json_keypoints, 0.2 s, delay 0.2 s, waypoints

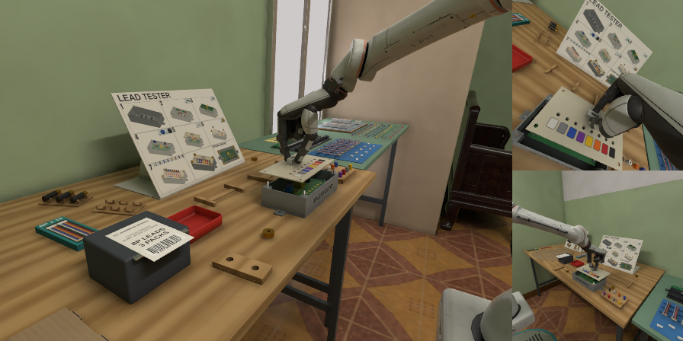R 576 -219 107, 7 0 -100, 100 -5 7, 1, tips 22 50 176, 23 81 178, 9 64 89, -14 61 79, -31 60 72. Base. Camera 255 513 317, 49 -82 -31, -85 -52 2
{"arm": {"points": [567.8, -219.3, 226.9, 565.4, -218.6, 106.5, 586.8, -219.6, 107.9], "thumb": [21.8, 49.8, 176.2], "index": [22.9, 81.4, 178.1], "middle": [9.2, 63.9, 89.3], "ring": [-14.3, 60.8, 79.3], "little": [-31.2, 59.5, 71.6]}, "base": [0.0, 0.0, 0.000]}

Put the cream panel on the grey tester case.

{"arm": {"points": [545.9, -203.6, 218.9, 544.1, -201.5, 98.5, 564.0, -202.7, 99.9], "thumb": [23.8, 66.4, 171.1], "index": [25.3, 65.6, 172.8], "middle": [9.1, 63.2, 89.0], "ring": [-14.9, 60.4, 79.7], "little": [-30.7, 59.5, 71.7]}, "base": [-0.3, 0.3, 0.000]}
